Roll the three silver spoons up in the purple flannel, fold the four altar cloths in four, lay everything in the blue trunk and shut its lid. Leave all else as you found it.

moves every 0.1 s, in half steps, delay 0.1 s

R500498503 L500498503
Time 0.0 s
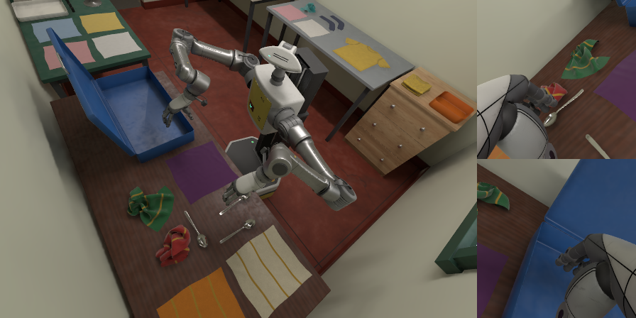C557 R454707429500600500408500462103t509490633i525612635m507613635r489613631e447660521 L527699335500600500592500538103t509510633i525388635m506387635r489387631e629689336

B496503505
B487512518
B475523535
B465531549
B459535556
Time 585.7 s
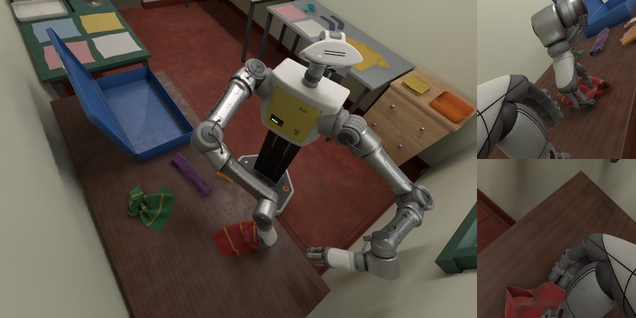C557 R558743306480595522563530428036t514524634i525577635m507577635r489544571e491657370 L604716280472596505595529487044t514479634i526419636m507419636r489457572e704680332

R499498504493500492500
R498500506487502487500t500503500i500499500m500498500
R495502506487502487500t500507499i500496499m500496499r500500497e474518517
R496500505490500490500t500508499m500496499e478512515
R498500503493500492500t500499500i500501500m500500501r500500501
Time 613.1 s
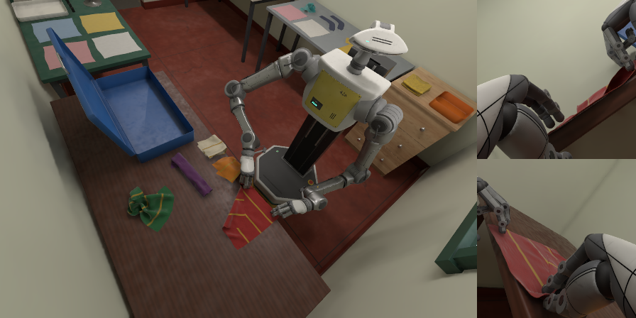C557 R542742365496588453493453412000t517540635i527554636m508554636r489547561e523707495 L579750333423556470552583521040t514477634i526421635m507421635r489457571e704744397

Rt502518494 L496496499t500497500i500502500m500501500r500500499
Rt502518494 L498498499t500501500i500501500r500500501
Rt502518494 L498502499i500500499
Rt502518494 L500506500i500499500
Rt502518494
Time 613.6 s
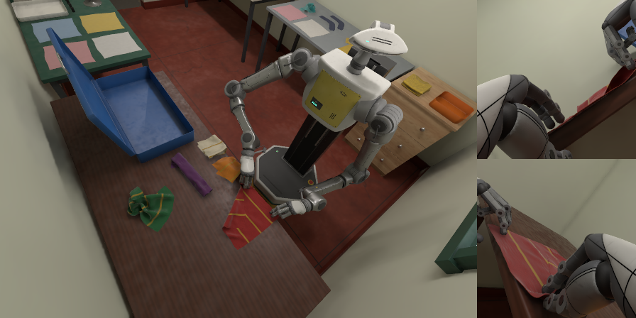C557 R542742365496588453493453412000t517540635i527554636m508554636r489547561e523707495 L578751332423556470552583520038t514476634i526422635m507422635r489457572e703744397

Rt502518494
Rt502518494
Rt502518494 Lt500499500i500501500
Rt502518494 Lt500495500i500503500m500502500r500500498
Rt502518494 L503498502t500499500i500501500m500501500r500500499
Rt502518494 L503498505i500501500
Rt502518494 L505496507t500496499i500503499m500502499
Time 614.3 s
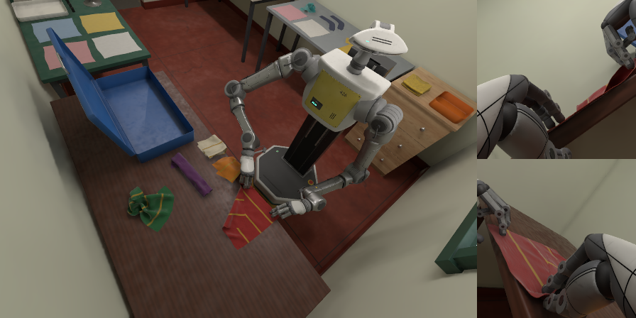C557 R542742365496588453493453412000t517540635i527554636m508554636r489547561e523707495 L578751332423556470552583520036t514475634i526423636m507423635r489457571e703744397

Rt502518494 L505494507t500499500i500502500m500501500r500500501
Rt502518494 L505494504t500497500i500505500m500504500
Rt502518494 L502492501t500498501
Rt502518494 L498492499i500505500m500504500
Rt502518494 L497492500t501497500i500505500m500504500
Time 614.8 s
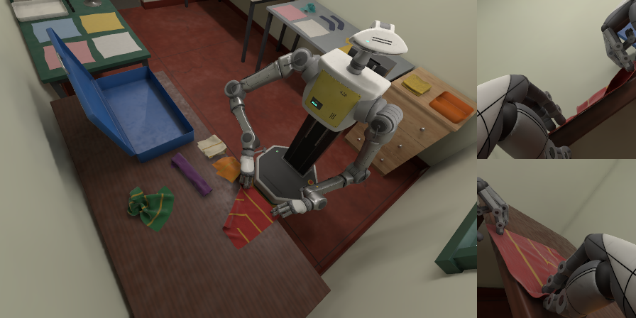C557 R542742365496588453493453412000t517540635i527554636m508554636r489547561e523707495 L579750333423556470552583520027t515471634i526428635m507427635r489457571e704744397

Rt502518494 L497492500t501495500i500505500m500504500
Rt502518494 L499490502i500505500m500504501
Rt502518494 L500492500t501496500i500505500m500504500
Rt502518494 L500492500t501496500i500504500m500505500
Rt502518494 L500492500t501496500i500505500m500505500
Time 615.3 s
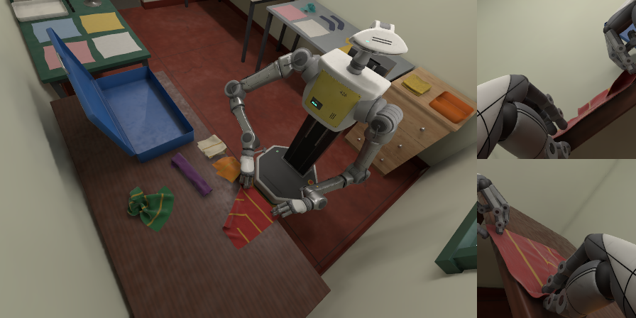C557 R542742365496588453493453412000t517540635i527554636m508554636r489547561e523707495 L578748333423556470552583520014t516465634i526436636m507434635r489457571e704744396

Rt502518494 L500492503t501496500m500505500
Rt502518494 L500492503t501496500i500506500m500505500
Rt502518494 L500490503t501496500i500506500m500505500
Rt502518494 Lt501496500i500506500m500505500
Rt502518494 Lt501496500i500506499m500505500
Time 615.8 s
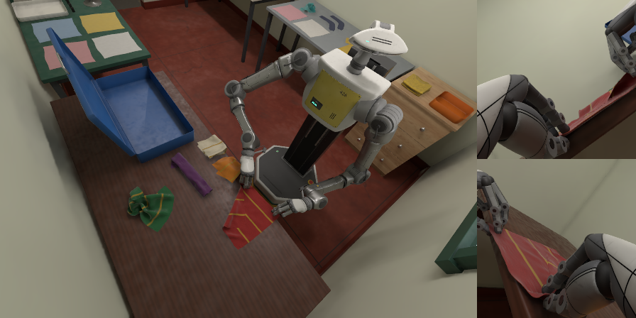C557 R542742365496588453493453412000t517540635i527554636m508554636r489547561e523707495 L578746333423556470552583520000t517459634i526444636m507442635r489457571e704744396

Rt502518494 L502498501t501496500i500506499m500505500
Rt502518494 Lt501495500m500505500
Rt502518494 Lt501494500m500505500
Rt502518494 Lt501495499i498504499m499503499
Rt502518494 Lt501489497i498505498m499506497r500500498
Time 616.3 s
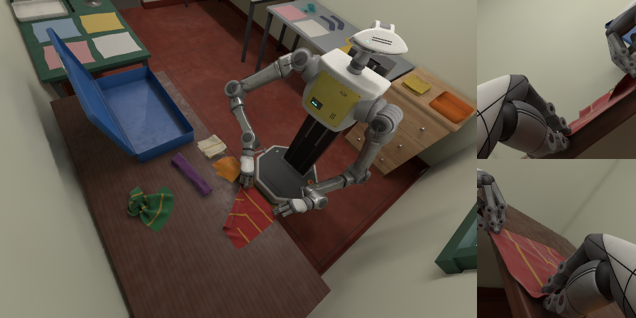C557 R542742365496588453493453412000t517540635i527554636m508554636r489547561e523707495 L578746333423556470552583520000t517458636i527447635m507445637r489457571e704744396

Rt502518494 Lt502485494i497507497m499508495r500500497
Rt502518494 Lt502484495i497508497m499509496r500500497
Rt502518494 Lt502484495r500500497
Rt502518494 Lt502484495r500500497
Rt502518494 Lt502484495r500500497
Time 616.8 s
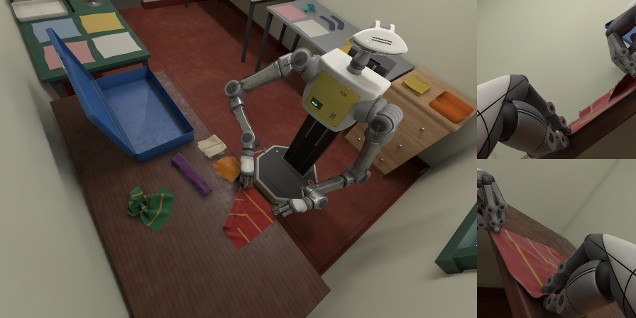C557 R542742365496588453493453412000t517540635i527554636m508554636r489547561e523707495 L578746333423556470552583520000t517457636i527446636m506446637r489456567e704744396

Rt502518494 Lt502484495r500499497
Rt502518494 Lt502484495r500499497
Rt502518494 Lt502485495r500499497
Rt502518494 Lt502485495r500499497
Rt502518494 Lt502485495
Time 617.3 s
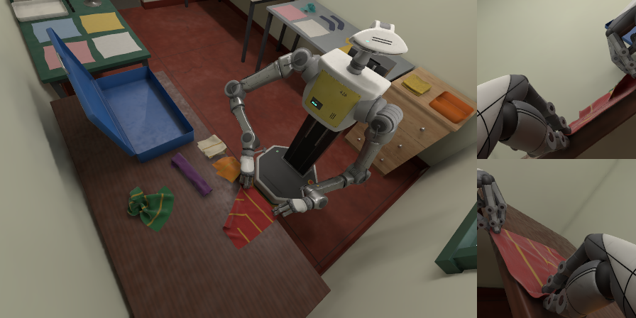C557 R542742365496588453493453412000t517540635i527554636m508554636r489547561e523707495 L578746333423556470552583520000t517457636i527446636m506446637r489455562e704744396

R502494501t502518494 L500494500t502485495r500499498
R502486501500502500500t502518494 L501486498t502485495r500499499
R503480500t502518494 L500478497501500498500t502485495r500499499
R503476500497502500500t502518494 L500472497502500497500t502484495
R504474501497502500500t502518494 L499468494t502484495
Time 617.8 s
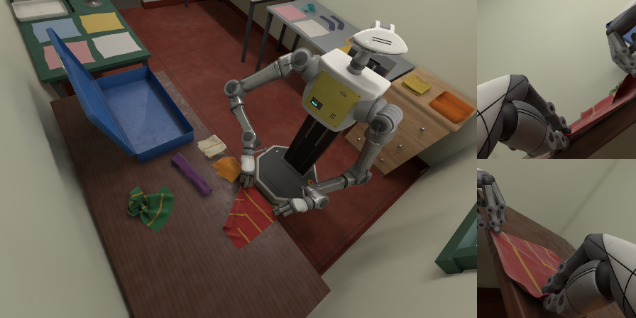C557 R542739364496588452492452413000t517540635i527554636m508554636r489547561e522706495 L578743332423557470553582521000t517457636i527446636m506447636r489454560e705743393

R504472501t502518494 L499468494501500496500t502484495
R502470497500504500500t502518494 L497464490501500496500t502484495
R501468496497504500500t502518494 L497462488501500496500t502485495
R501464493497504500500t502518494 L494460485502500497500t502485494
R499462492497504500500t502518494 L492458481504500495500t502484494
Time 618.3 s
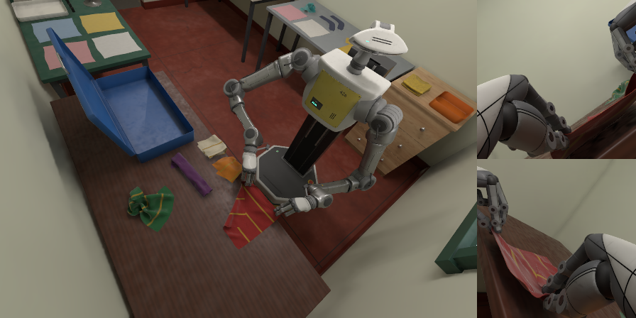C557 R542731363494587451490451414000t517540635i527554636m508554636r489547561e520704494 L577734329426560471556580522000t517457636i527446636m506447636r489454560e706740383

R497458488497504500500t502518494 L490454477502500494500t502484495
R494458485496506502500t502518494 L488452473501500493500t502484495
R494454485496506502500t502518494e490482480 L487452472501500493500t502484495
R494456485496504502500t502518494e488478480 L487452472502500494500t502484495
R492456484497504500500t502518494 L487452474502500494500t502484495
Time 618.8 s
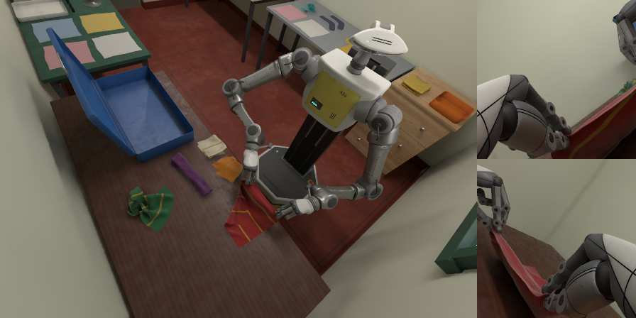C557 R540720359491585449487448416000t517540635i527554636m508554636r489547561e518700489 L573722322429565473561576524000t517458636i527447636m506448636r489454560e704733365

R492458484497504500500t502518494 L485454473502500494500t502484495
R491456483494504501500t502518494 L484452472501500496500t502484494e485458435
R488456480t502518494 L484452472501500496500t502484494
R485456478496504502500t502518494 L482452471501500496500t502484495
R483456476t502518494 L482452468502500497500t502484495
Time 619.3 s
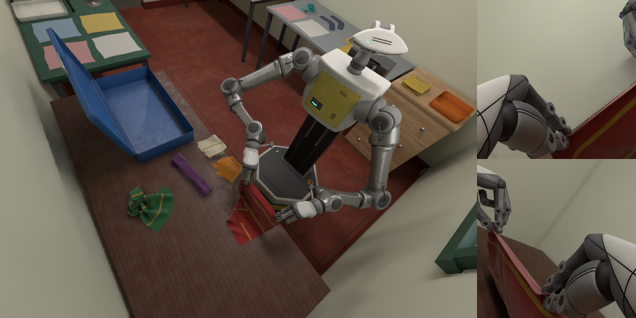C557 R537710353489584446484445418000t517540635i527554636m508554636r489547561e516695483 L569711314432569474564572525000t517458635i527447635m506448636r489454560e701722349

R481456475497504500500t502518494 L482452468502500497500t502484495
R480456474497504500500t502518494 L480452467501500496500t502484495
R480456474496504502500t502518494 L480452467501500496500t502484495
R480456474496504502500t502518494e493472474 L480452467501500496500t502484495
R479458475t502517494 L481454470501500496500t502484495
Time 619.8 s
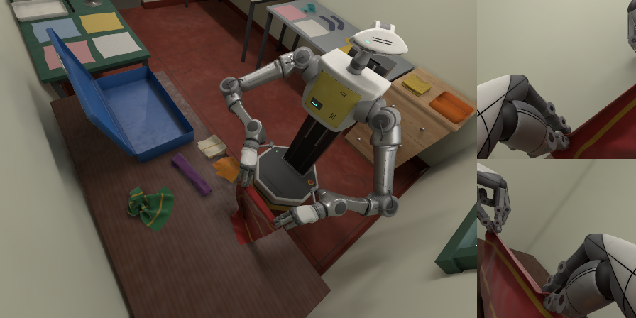C557 R532699345487582445482443420000t517541635i527554636m508554636r489547561e514689476 L563699305435572476567570526000t517457636i527446636m506448636r489454560e695710336

R479458475496502502500t502517494 L479456471501498496500t502484494
R479460478496502502500t502517494 L481458472501498496500t502485494
R479462481497504500500t502517495m498491496 L483458474501500496500t502485495
R480462484497504500500t502517495 L481460475501500496500t502484495
R481462485t502517494 L483462476501500496500t502484495
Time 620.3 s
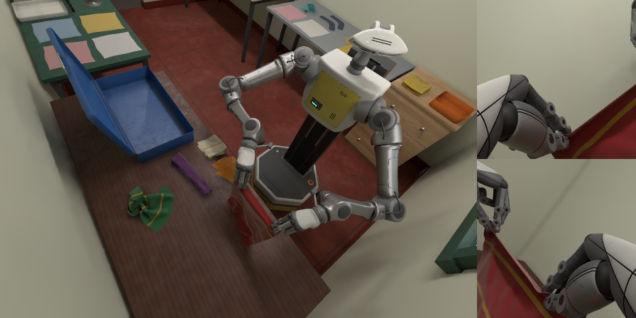C557 R527689339486581443480441422000t517541635i527555636m507554637r489547561e513682470 L558689298438575477569567527000t517457635i527446636m506448636r489454560e689698327

R481464485497502500500t502517494i496490496 L483464479t502485495
R481466485497502500500t502517494 L483464479500500497500t502485495
R480468487t502517494 L483466479501500496500t502485495
R481466488499502502500t502517494e497472485 L483466479501498496500t502485495
R481468488497504500500t502517494e498474483 L485466480500498497500t502485495
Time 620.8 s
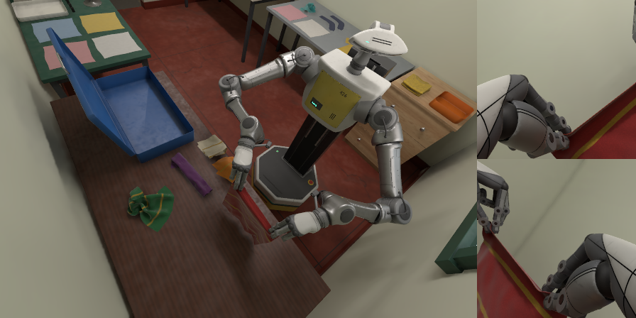C557 R522680334485580442479440423000t517541635i527555636m507553637r489547561e513676466 L553681292440577478572564528000t517457635i527446636m506448636r489454560e684688322

R483468489t502517494e498478486 L485466480500500497500t502485495
R482470491499502502500t502517494 L485470483500500497500t502485495
R482470491t502517494 L485472483500500497500t502485495
R485478496499502502500t502517494 L489478489500500497500t502485495
R492488501t502517494 L495486493t502485495
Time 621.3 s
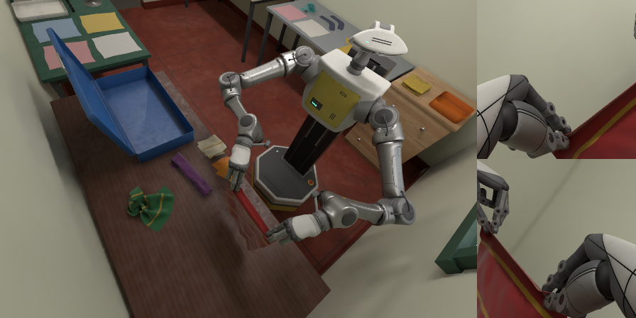C557 R519673330483579441479439424000t517541635i527555636m507553637r489547561e512671463 L549673288442578479573562528000t517457635i527446636m506448636r489454560e679680319

R496496505t502517494 Lt502485495
Rt502517494 L503500500498498499500t502485495
Rt502517494 Lt502485495
R497500508500500500500t502517494 Lt502485495
Rt502517494 Lt502485495
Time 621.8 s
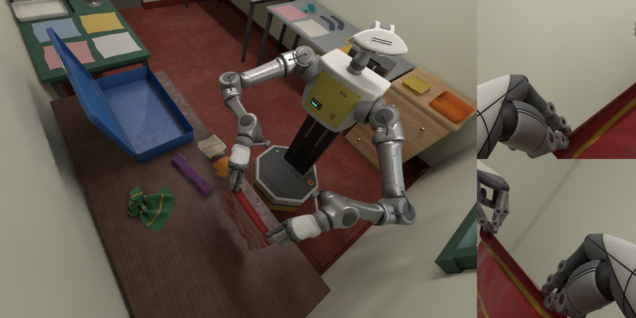C557 R518673329483579441478438424000t517541635i527555636m507553637r489547561e513671462 L549673287442579478573562529000t517457635i527446636m506448636r489454560e679680319

Rt502517494 Lt502485495
Rt502517494 L503500502t502485495
Rt502517494 Lt502485495
Rt502517494 Lt502485495
Rt502517494 Lt502485495
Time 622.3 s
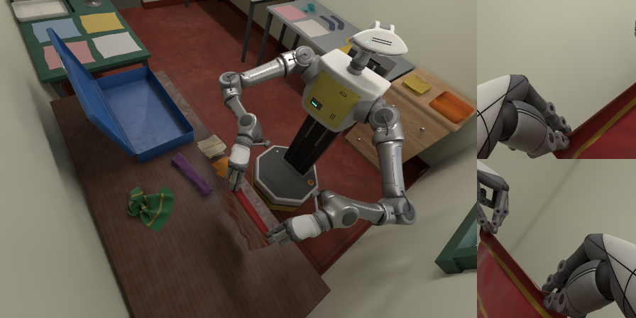C557 R518673329483579441478438424000t517541635i527555636m507553637r489547561e512671462 L549673288442579478573562529000t517457635i527446636m506448636r489454560e679680319

Rt502517494 Lt502485495
Rt502517494 Lt502485495
Rt502517494 Lt502485495
Rt502517494 Lt502485495
Rt502517494 Lt502485495
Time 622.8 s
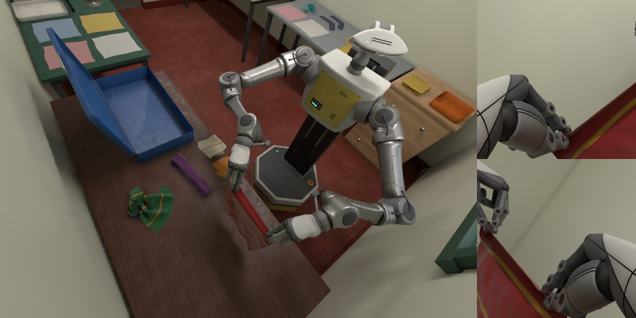C557 R518673329483579441478438424000t517541635i527555636m507553637r489547561e512671462 L549673288442579478573562529000t517457635i527446636m506448636r489454560e679680319

Rt502517494 Lt502485495
Rt502517494 Lt502485495
Rt502517494 Lt502485495
Rt502517494 Lt502485495
Rt502517494 Lt502485495
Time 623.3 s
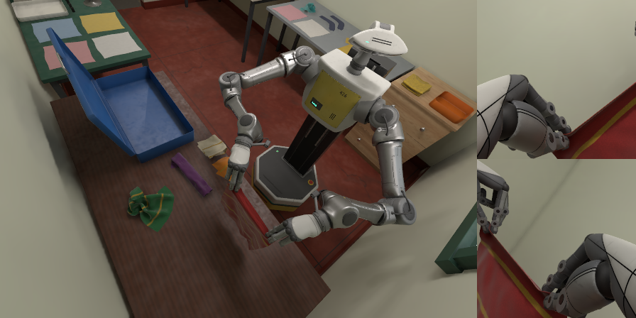C557 R518673329483579441478438424000t517541635i527555636m507553637r489547561e512671462 L549673288442579478573562529000t517457635i527446636m506448636r489454560e679680319

Rt502517494 Lt502485495
R498504506t502517494 L502504501t502485495
R501512506500502500500t502517494 L502514504t502485495
R502520507500504500500t502517494 L505520507498500499500t502485495
R504522508t502517494 L507522508t502485495
R507520511500504500500t502517494 L508522509t502485495
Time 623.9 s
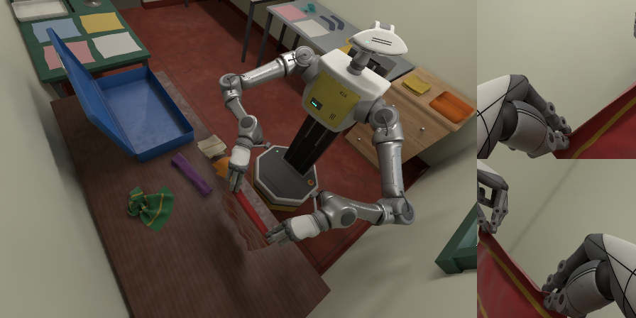C557 R519676330482579441477438425000t517541635i527555636m507553637r489547561e513674462 L549676288442579478573562529000t517457635i527446636m506448636r489454560e679682319

R509520512t502517494 L510522510t502485495
R510520510500504500500t502517494 L511520511t502485495
R510520513t502517494 L511520511t502485495
R512520514500504500500t502517494 L513520513t502485495
R515518517500504500500t502517494 L516520515t502485495
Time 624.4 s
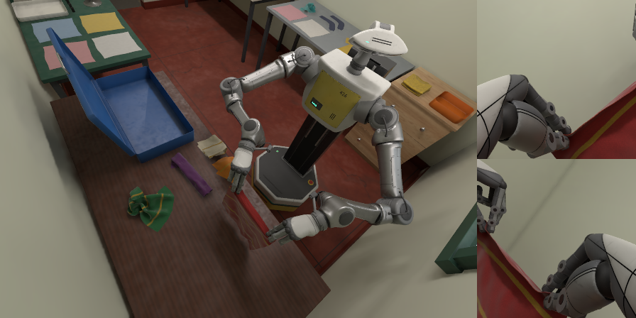C557 R522681332480579441475438426000t517541635i527555636m507553637r489547561e515680463 L552681291443579478573562529000t517457635i527446636m506448636r489454560e682686321

R518520516500504500500t502517494 L519520515t502485495
R518520516t502517494 L519520515t502485495
R519522518500504500500t502517494e505514504 L520524516t502485495
R521524519t502517494e506518505 L522526517t502485495
R521524519500504500500t502517494 L524528519t502485495
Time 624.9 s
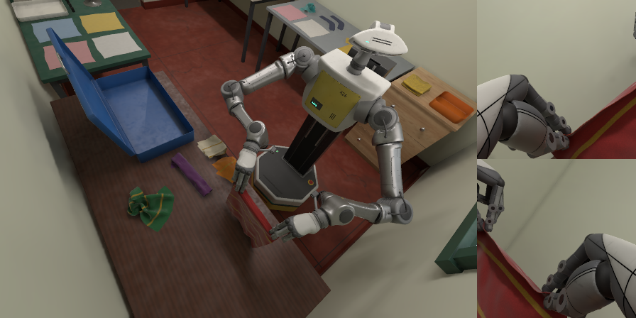C557 R526687335479579442472438427000t517541635i527555636m507553637r489547561e517685465 L557687294442579478573562529000t517457635i527446636m506448636r489454560e688691324

R525526520500504500500t502517494 L525530520t502485495
R524530521502504501500t502517494 L525528520t502485495
R525530523502504501500t502517494 L525530520t502485495
R525530523500504500500t502517494 L527532521t502485495
R525528523t502517494 L527532521t502485495
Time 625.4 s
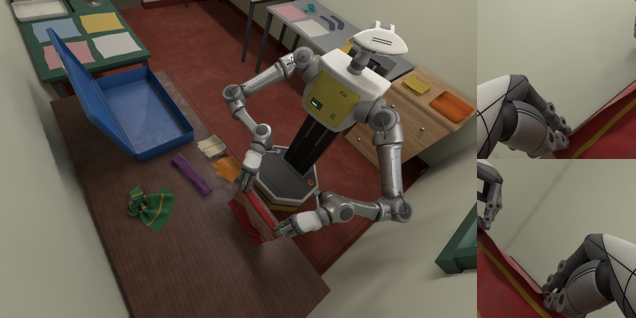C557 R533695340476579443470438427000t517541635i527555636m507553637r489547561e520694467 L563695299443579478573562529000t517457635i527446636m506448636r489454560e694697328

R525528520500502500500t502517494 L527530521t502485495
R524528521500504500500t502517494e511522506 L527530521t502485495
R524526521t502517494 L525530520t502485495
R522526520500502500500t502517494 L524528519t502485495e524512514
R521526519t502517494 L524526519t502485495e522512515
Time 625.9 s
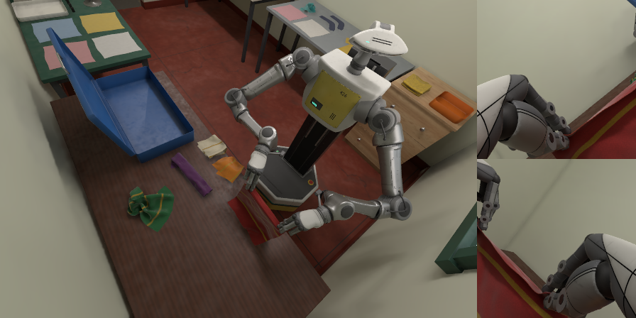C557 R539703344475579443468438428000t517541635i527555636m507553637r489547561e523701469 L570703303442579478573562529000t517457635i527446636m506448636r489454560e701702332

R522524520500502500500t502517494 L524526519t502485495
R522526520t502517494 L522528520t502485495
R524524519502502501500t502517494 L524526519t502485495
R521524519502502501500t502517494 L524526519t502485495
R521522519500502500500t502517494 L524526519t502485495
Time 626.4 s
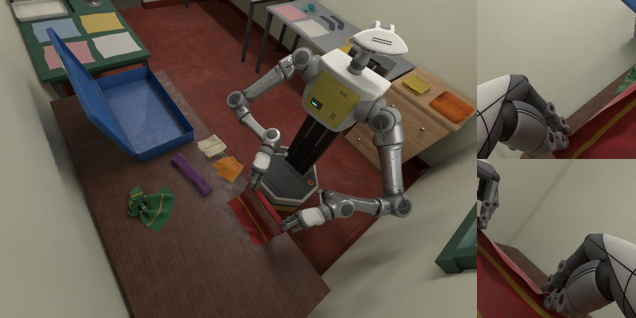C557 R545710349474579444467438429000t517541635i527555636m507554637r489547561e527707471 L575710307442579478573562529000t517457635i527446636m506448636r489454560e707707338

R521524519t502517494 L524526519t502485495
R521524519500502500500t502517494 L522524517t502485495
R522522517t502517494e509514507 L522524517t502485495
R522522517t502517494 L522524517t502485495
R514516514t502517494 L517518514t502485495
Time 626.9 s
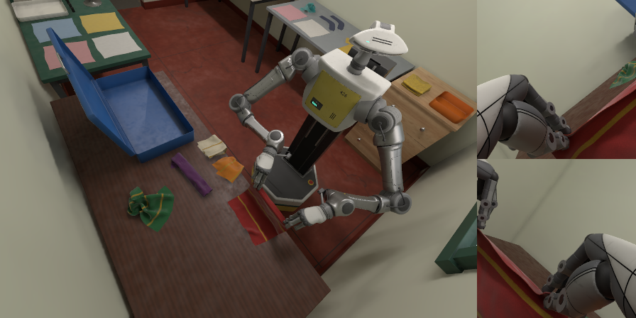C557 R551716353473578444466438429000t517541635i527555636m507554637r489547561e530712474 L581716311443579478573562529000t517457635i527446636m506448636r489454560e713711343

R507508511t502517494 Lt502485495
Rt502517494 L503502505t502485495
Rt502517494 Lt502485495
R499498502t502517494 Lt502485495
Rt502517494 Lt502485495
Rt502517494 Lt502485495
